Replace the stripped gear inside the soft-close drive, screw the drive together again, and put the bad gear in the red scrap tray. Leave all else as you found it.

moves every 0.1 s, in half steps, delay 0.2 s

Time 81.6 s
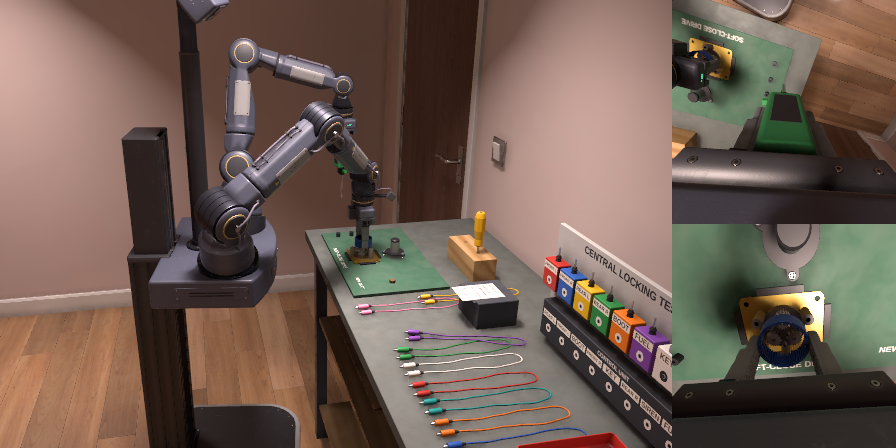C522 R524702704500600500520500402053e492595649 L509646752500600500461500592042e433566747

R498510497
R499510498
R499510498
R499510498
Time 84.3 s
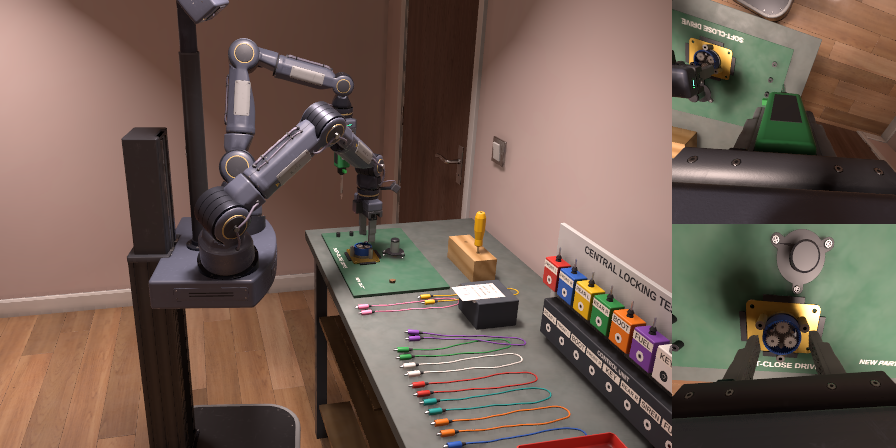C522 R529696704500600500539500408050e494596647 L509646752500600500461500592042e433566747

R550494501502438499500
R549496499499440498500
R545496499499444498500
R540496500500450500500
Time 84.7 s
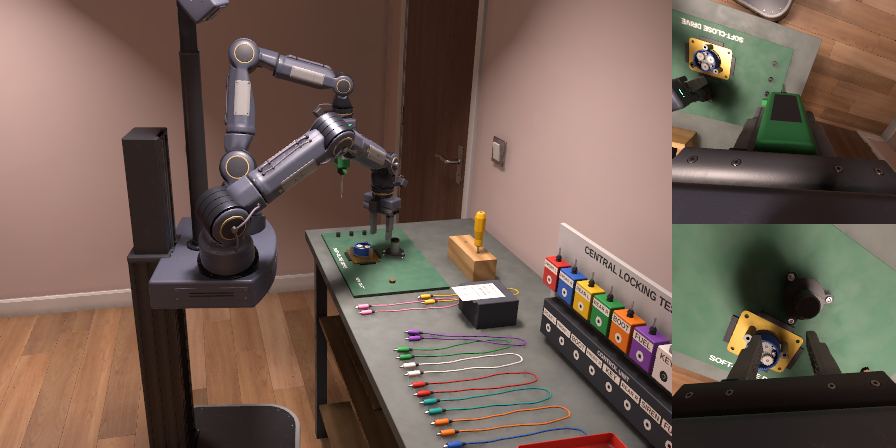C522 R541695704500600500578500437050e501605645 L509646752500600500461500592042e433566747

R531496499500462500500
R521498499502474499500
R509498499502486499500
hold
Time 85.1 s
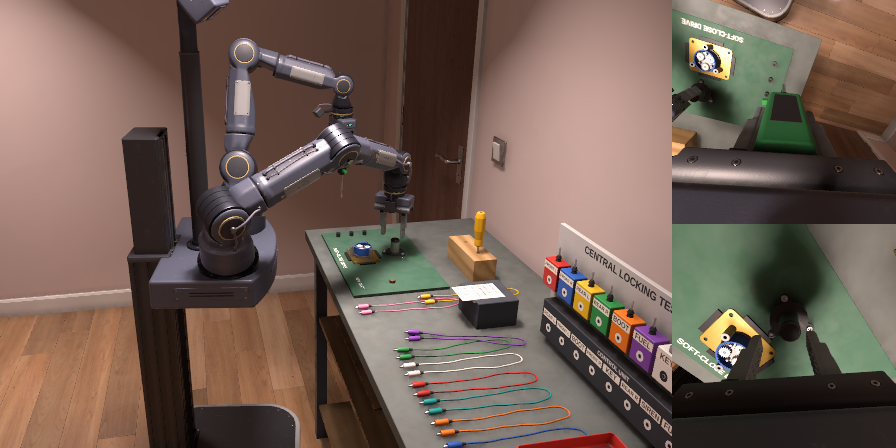C522 R549695705500600500594500465050e503610646 L509646752500600500461500592042e433566747

hold
hold
R499506498
R499518498
R498532497
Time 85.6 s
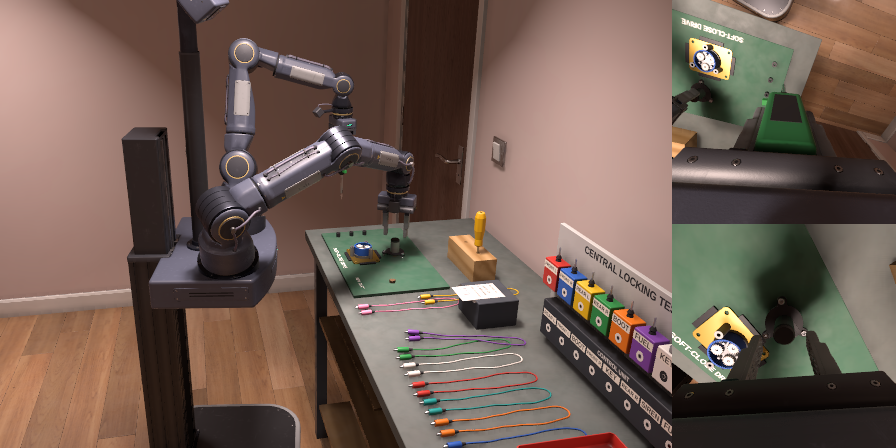C522 R549695705500600500595500468050e504611646 L509646752500600500461500592042e433566747

R496540498
R496538498
R499526498
R499512498
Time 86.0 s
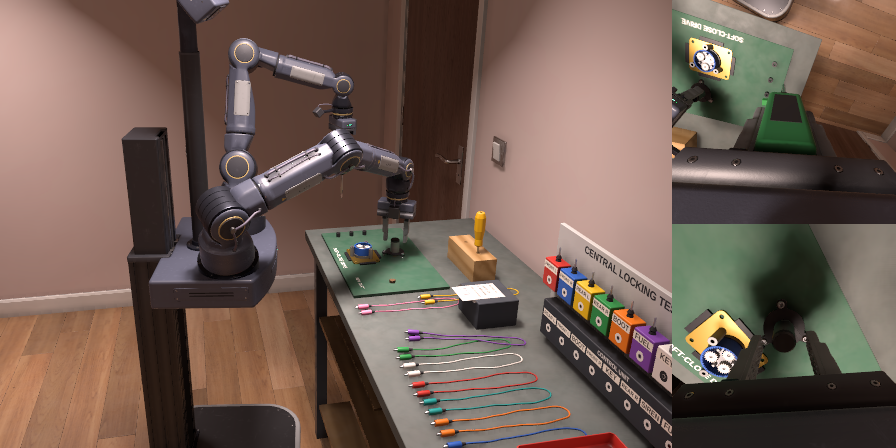C522 R549700705500600500595500468050e505613647 L509646752500600500461500592042e433566747

hold
hold
R498498497499500498460
R498498497499500498460
R499498498500500500460
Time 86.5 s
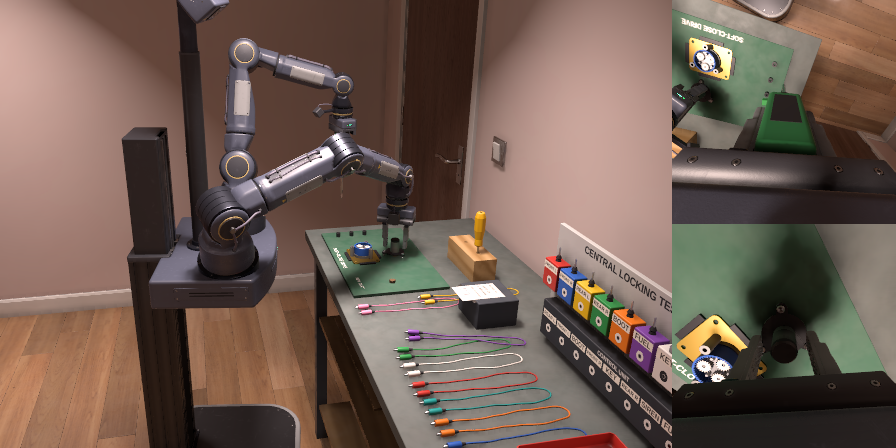C522 R549704705500600500595500468050e505615647 L509646752500600500461500592042e433566747

hold
R497498499500500500460
R496498498500500500471
hold
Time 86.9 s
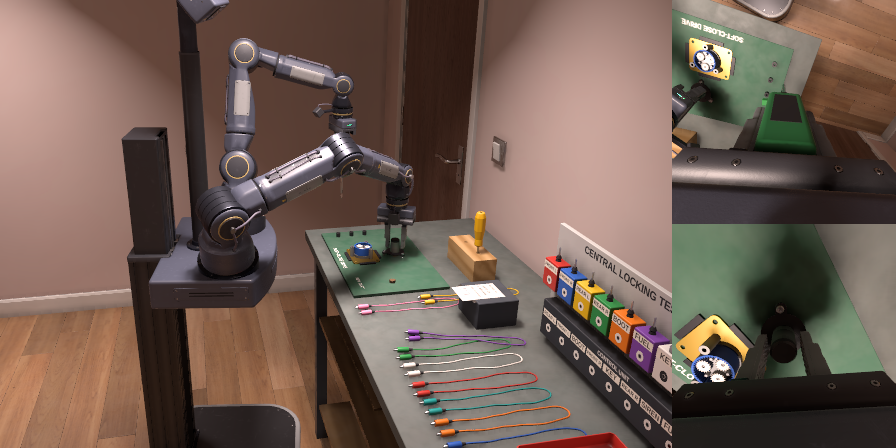C522 R549704705500600500595500468028e505615647 L509646752500600500461500592042e433566747

hold
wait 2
R499488498
R496474498
R489448498
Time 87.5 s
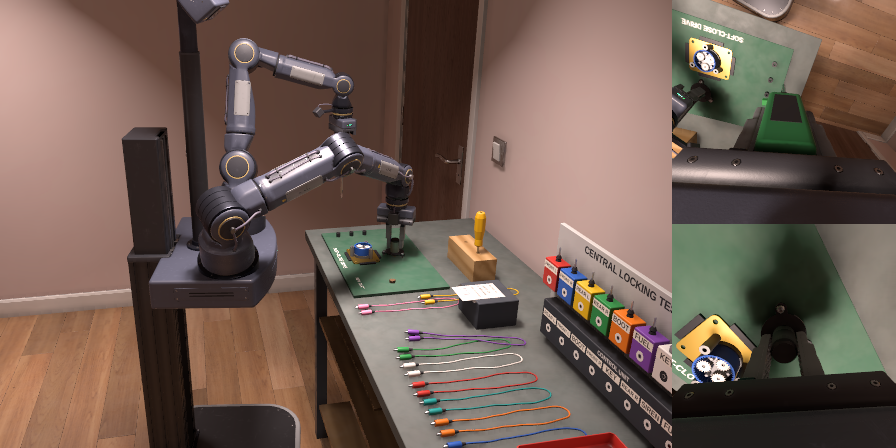C522 R549704705500600500595500468027e505615647 L509646752500600500461500592042e433566747

R472432497e486456483
R440434496e480440473
R410458494
R396480494
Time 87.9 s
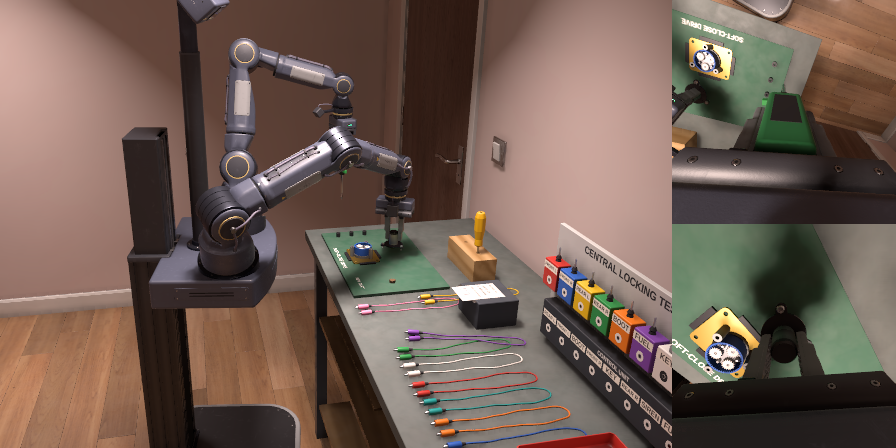C522 R547696705500600500595500468027e503609645 L509646752500600500461500592042e433566747

R403496494
R435514495
R466526496
R491526497
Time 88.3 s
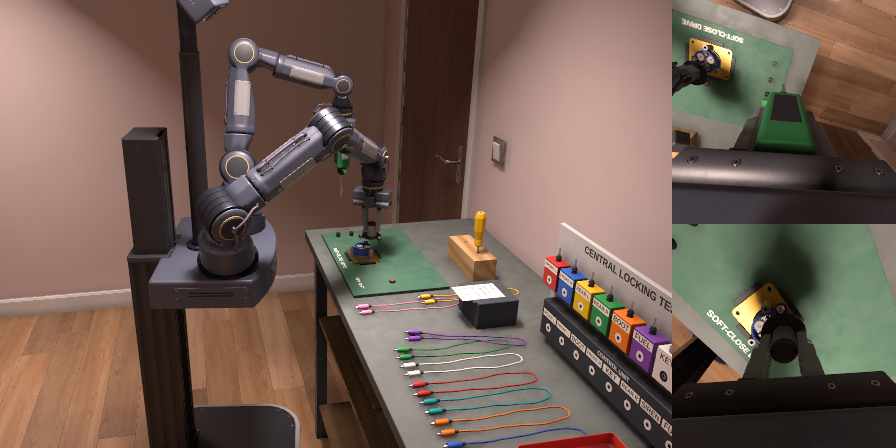C522 R527691704500600500595500468027e497596641 L508646752500600500461500592042e433566747

R499514498
R497504499
R496500498
hold
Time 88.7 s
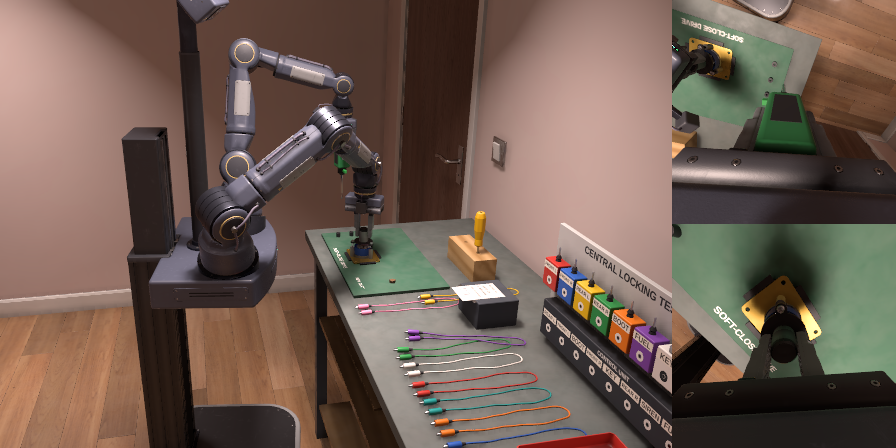C522 R525695704500600500595500468027e497597642 L509646752500600500461500592042e433566747

hold
R499498498
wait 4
R499504498
R499508498
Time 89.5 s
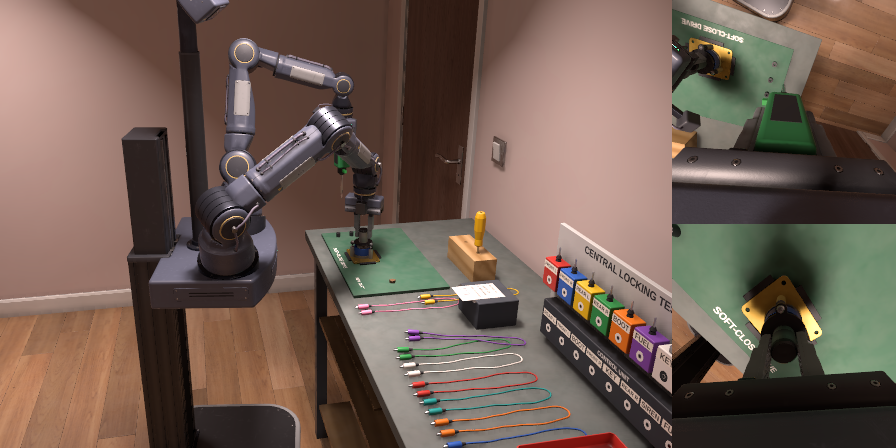C522 R525696704500600500595500468027e497597642 L509646752500600500461500592042e433566747

hold
hold
hold
R497502499
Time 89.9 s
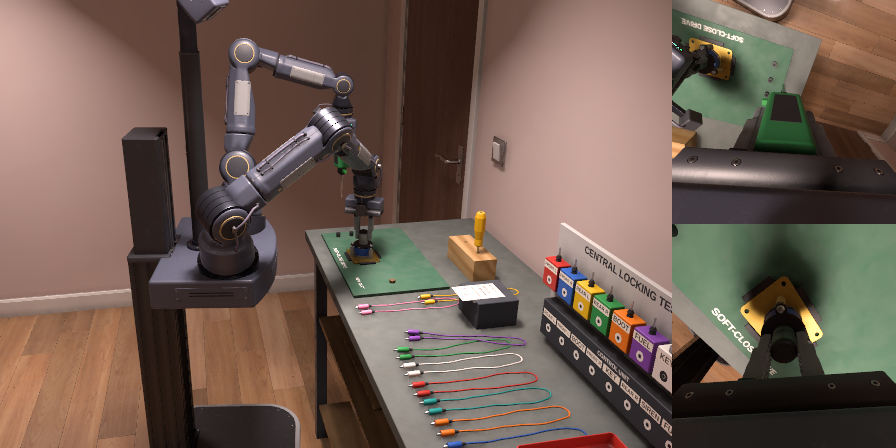C522 R525697704500600500595500468027e498598642 L509646752500600500461500592042e433566747

R497506499
R499506498
R498502497500500500523
hold
hold
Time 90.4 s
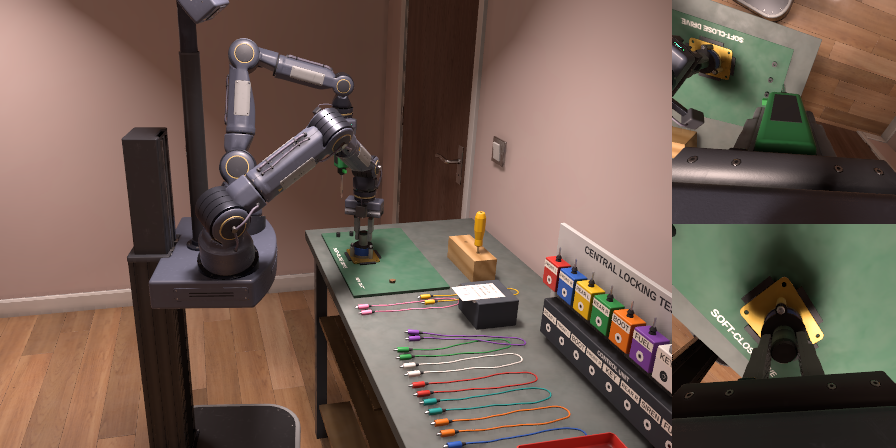C522 R525698704500600500595500468027e498599642 L509646752500600500461500592042e433566747

hold
hold
hold
hold
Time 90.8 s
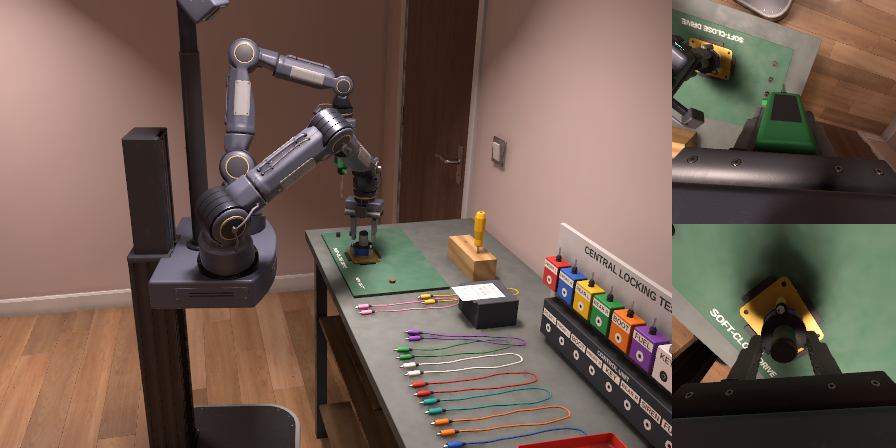C522 R525698704500600500595500468050e498599642 L509646752500600500461500592042e433566747

hold
R499488498
R499476498
R497462499
R496452498503502501540
R495442496506512506540
R496438493513524513540
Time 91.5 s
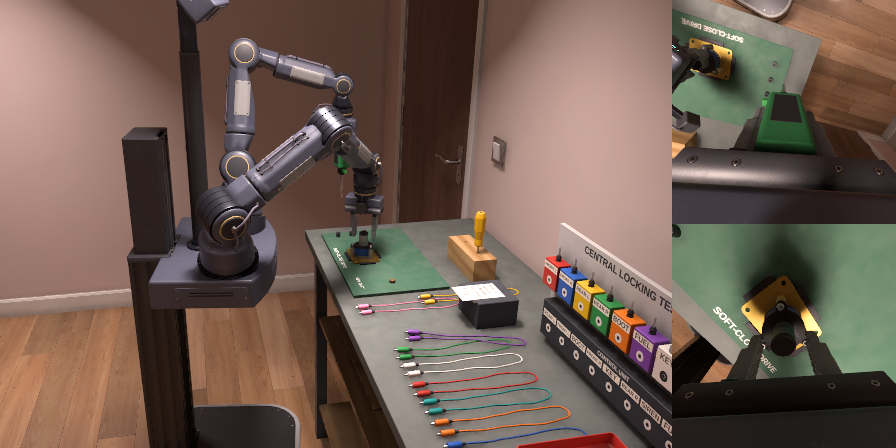C522 R525693704500600500595500468050e496596641 L509646752500600500461500592042e433566747

R495442492518532520540
R496450491520536520540
R495454492520538520529
R495454492520538520500 L497496495
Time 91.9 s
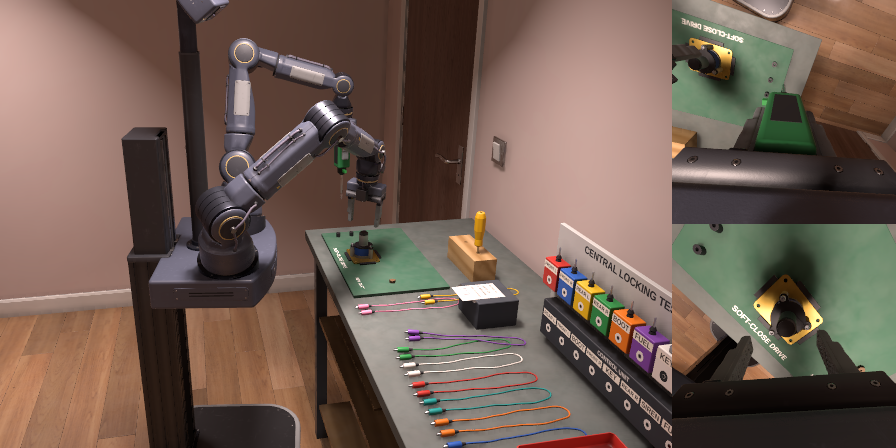C522 R524683703493599508589510456081e496592634 L509646752500600500461500592042e433566747

R495454492521538522500 L500492478
R495454492521538522500 L505488456
R495454492520538523500 L509482430
R496452493520538523500 L513478410
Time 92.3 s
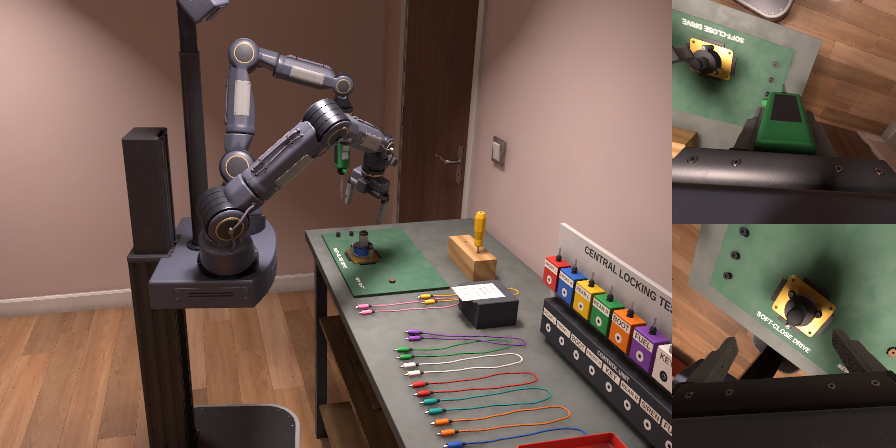C522 R524674702483595525571530436110e495590624 L509645751500600500461500592042e433566747

R497454492520536520500 L513476403
R497458492518534517500 L513478406498500501500
R498470494514526515500 L508482428
R498478497509516511500 L506486451
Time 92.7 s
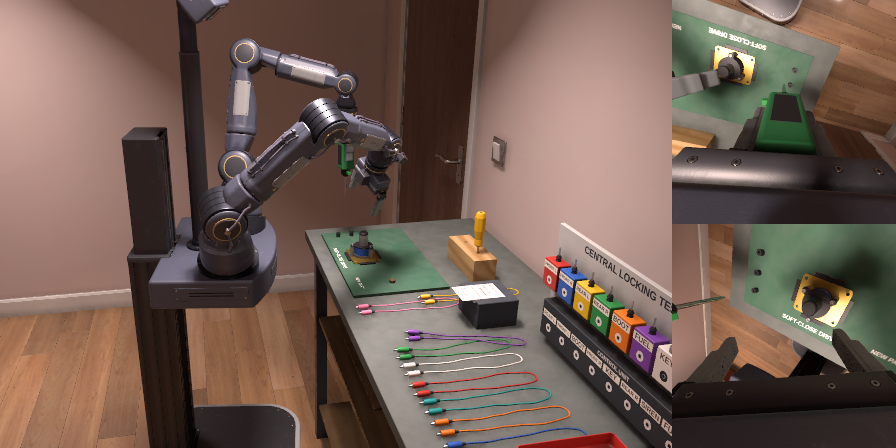C522 R523664701478587544546549426110e493587614 L512642734500600500461500592042e436566746

L503492475
R497494499501502502500
hold
hold
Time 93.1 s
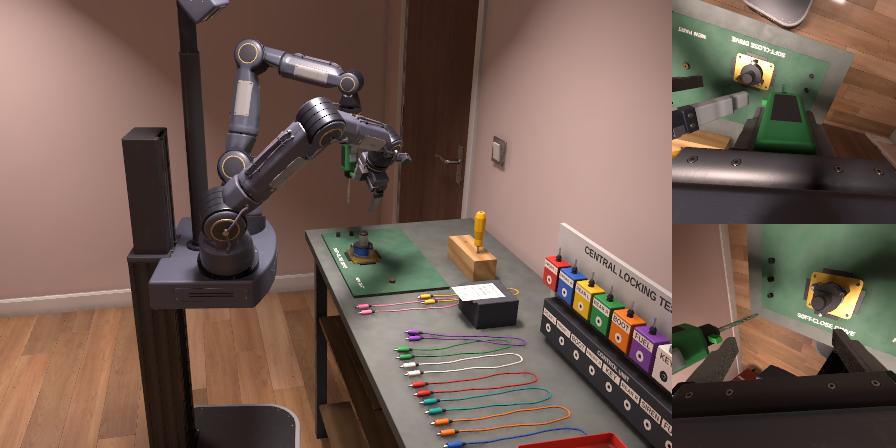C522 R523660700478582553532557425110e492586609 L514640723499600500461500592042e440566745

R492500513
R488500525
R486500530
R488500525
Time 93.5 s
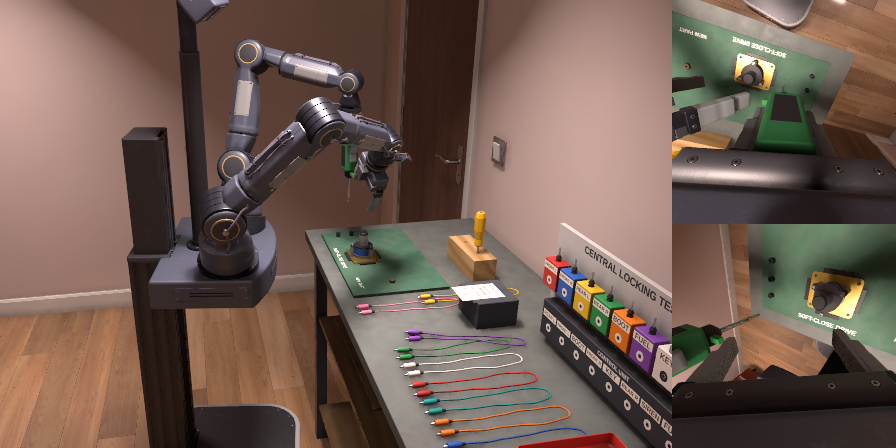C522 R523659701478582553532557424110e492586610 L514640723499600500461500592042e440566745

R490498514
hold
R497498499
hold
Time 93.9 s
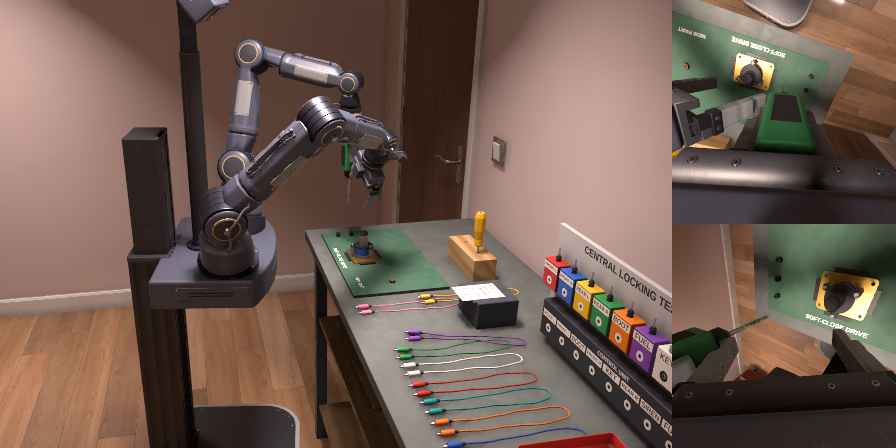C522 R521660706478582553532557424110e492586613 L513640723499600500461500592042e440566745

R499500496
R506500480e504504483
R514504460497502499460e500504474
R527516435488504496460e494498476
R535530418478508493460 L497498495
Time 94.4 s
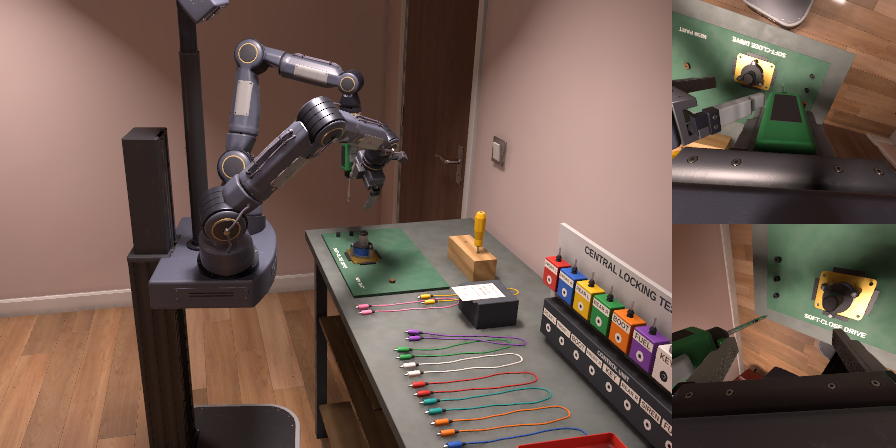C522 R522660704478582553532557424110e492586612 L513640723500600500461500592042e440566745

R540540412470510491500 L499500484
R539546413466512489500 L503504467
R539548413464512488460 L505510445
R539550413465512490460 L508516428
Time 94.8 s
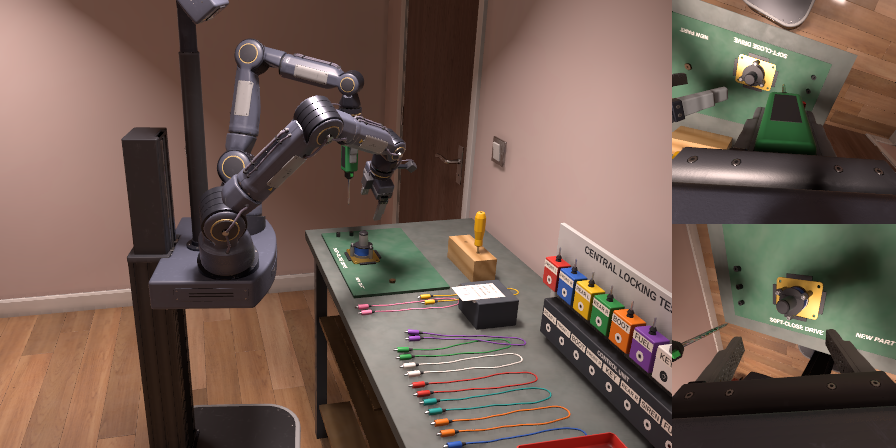C522 R530668686486592537529540413080e490584609 L514641720499600500461500592042e441566745

R540556412463512491466 L508532421
R540564414465512490500 L507548426
R532580424469510489500 L502562448
R525594439475508490500 L500564471
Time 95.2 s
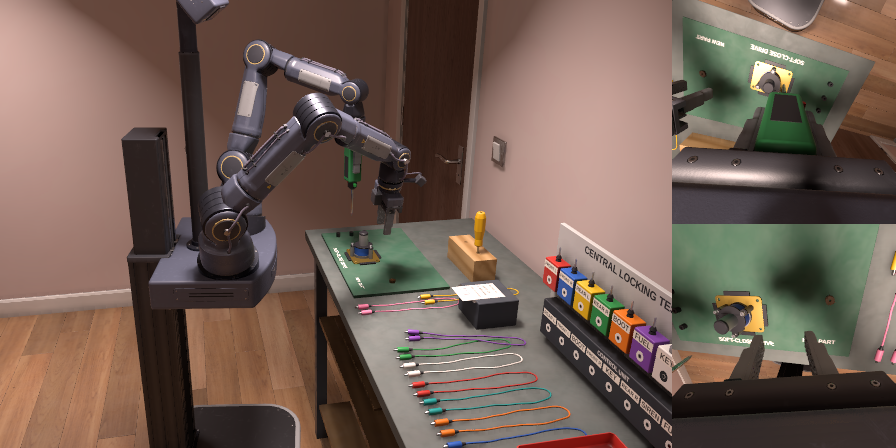C522 R538678670494598517524518405039e490584612 L516646708499600500461500592042e447566742

R516598459482506495500 L499554491
R509590477489504498500 L499536498
R502572489 L498516501
R498548497499500498500
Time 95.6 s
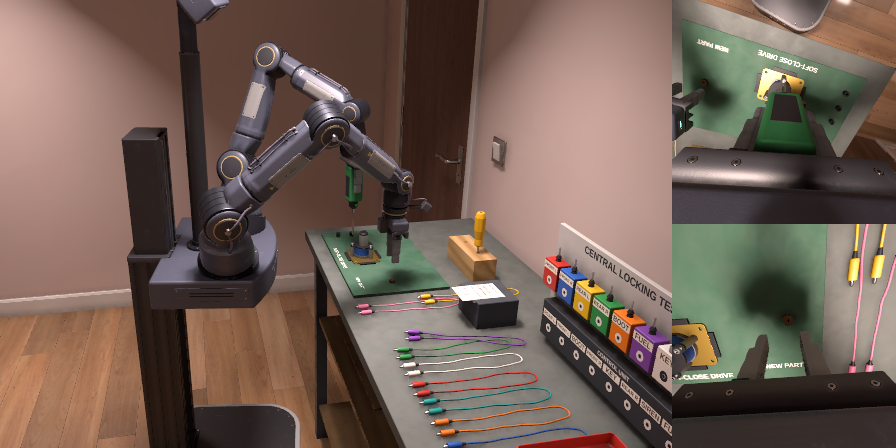C522 R543699659499600501519501402036e497591619 L516659702499600500461500592042e455568739

R497524499
hold
hold
hold
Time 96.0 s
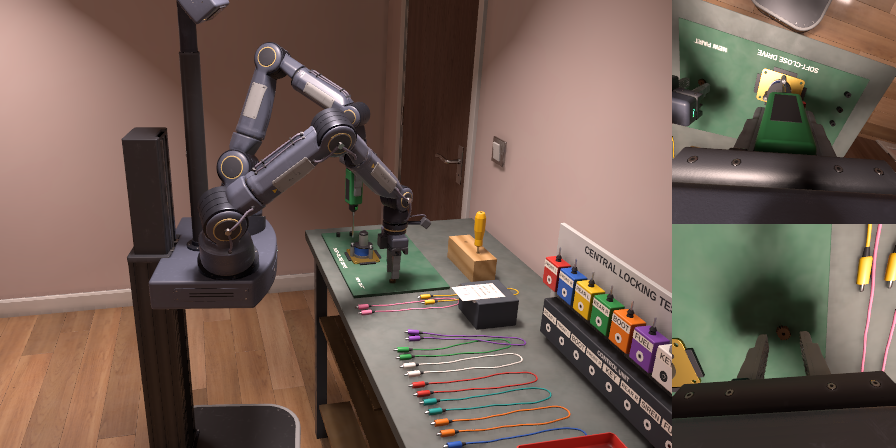C522 R543706658500600500519500402036e499594620 L516660702500600500461500592042e455568739

hold
hold
R498496501
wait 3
L496510498
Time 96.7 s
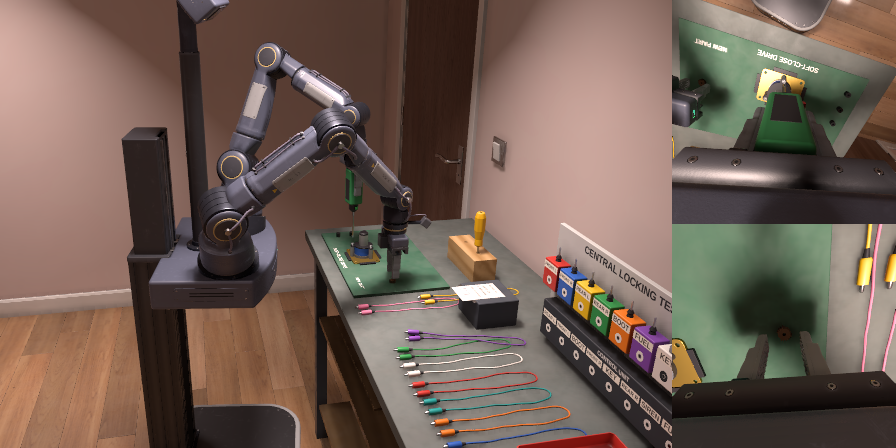C522 R543706659500600500519500402036e499594620 L516660702499600500461500592042e456568739

L496522498
L496522498
L497514499
L497512499
L497514499
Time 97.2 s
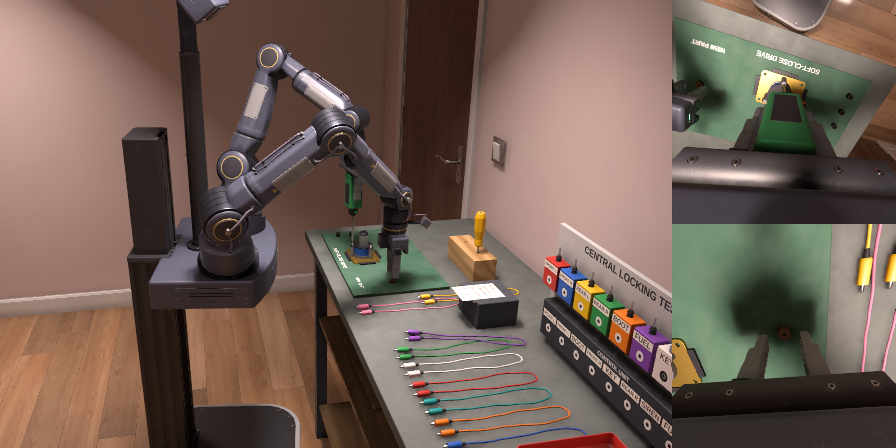C522 R543706659500600500519500402036e499594621 L516664702499600500461500592042e457568739

L497512499
L497516499
L497518499
hold
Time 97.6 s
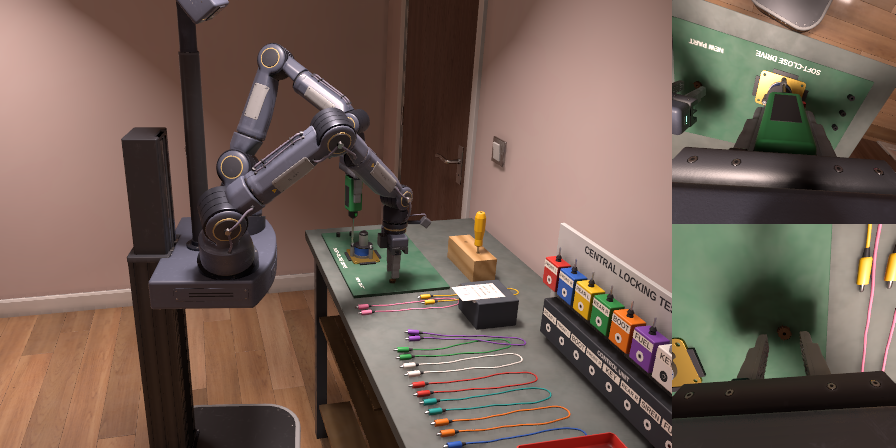C522 R543705659500600500519500402036e499594621 L516665702500600500461500592042e458568739

hold
hold
L497518499
hold
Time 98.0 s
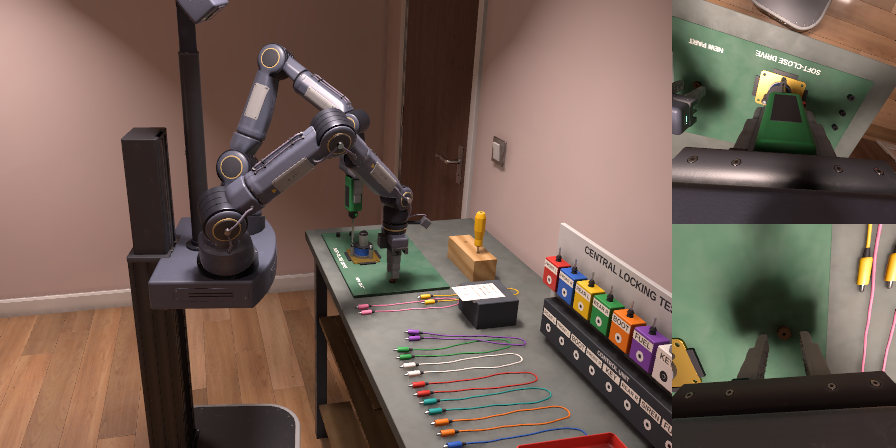C522 R543706659500600500519500402036e499594621 L516665702500600500461500592042e458569739

L496520501
hold
hold
hold
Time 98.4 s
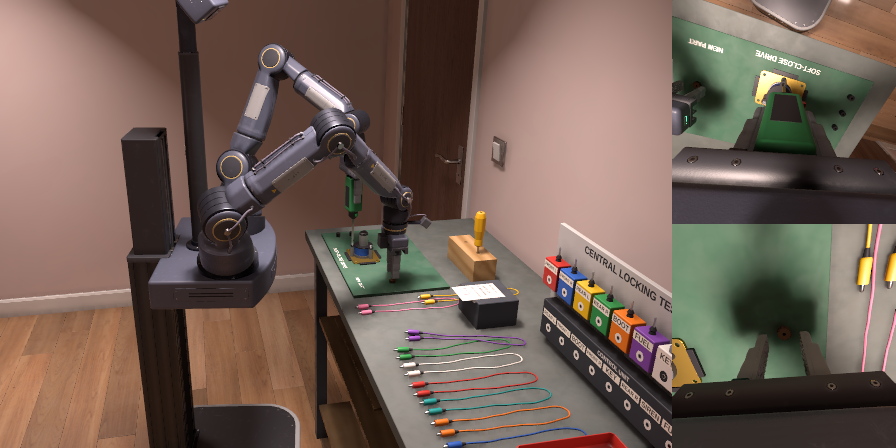C522 R543706659500600500519500402036e499594621 L516665702499600500461500592042e459569738

hold
L497520499
hold
hold
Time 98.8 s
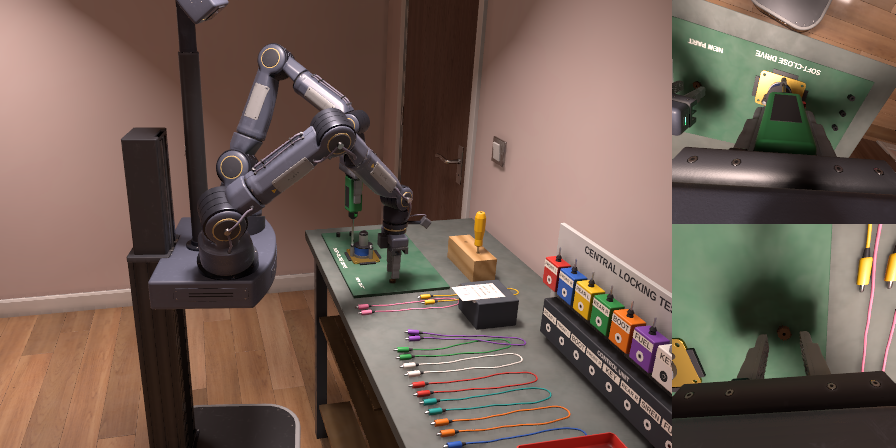C522 R543706659500600500519500402036e499594621 L516665702500600500461500592042e458569739

hold
hold
hold
L496520501
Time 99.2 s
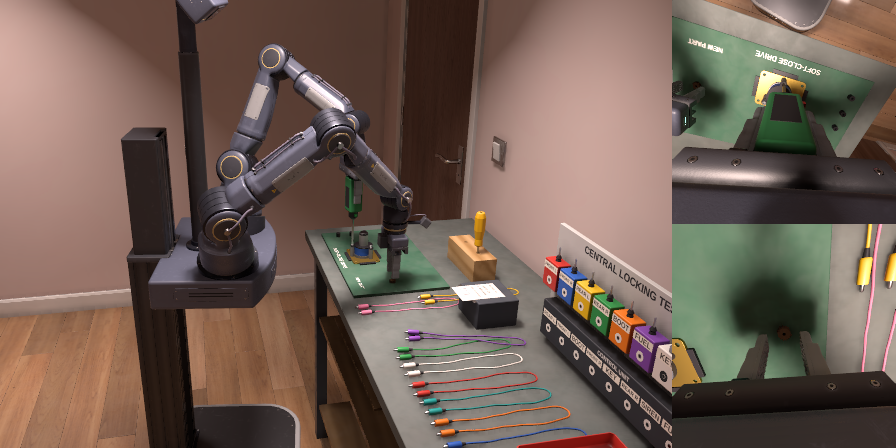C522 R543706659500600500519500402036e499594621 L516666702499600500461499592042e459569738

hold
hold
L498522501
L498522501
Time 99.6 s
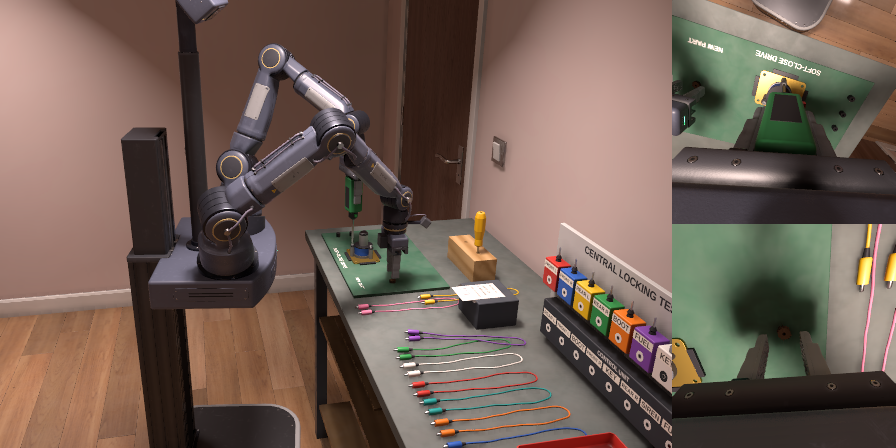C522 R543706658500600500519500402036e499594621 L516666702500600500459499591042e459569738

hold
hold
hold
L496522501499498498500
